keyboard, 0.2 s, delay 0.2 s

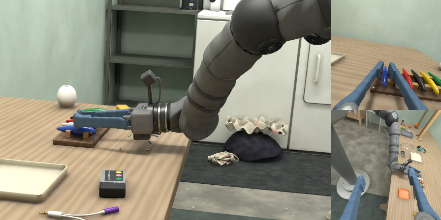R 184 54 1340, -11 61 -78, -93 -34 -14, 124. L -166 307 1155, -99 10 11, 12 0 99, 14. Camera 362, 1 23 97, 100 -6 0

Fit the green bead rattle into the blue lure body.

L> r7
